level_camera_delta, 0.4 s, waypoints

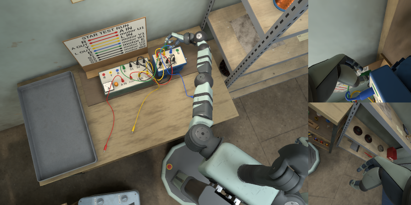R 746 1296 70, -3 94 -33, 8 33 94, 17, tips 13 18 104, 13 60 105, 5 36 63, -8 34 56. L 72 1288 657, -71 55 -45, 57 8 -82, 9, tips 13 -24 104, 13 -55 105, 6 -36 63, -9 -34 55. Base. Camera 2268, 0 97 24, 100 0 0

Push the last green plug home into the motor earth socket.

R500500500500500500501t500500500i500500500m501500500r500500500 L498500498500500500499t500499500m500500500r500500500 B500500500
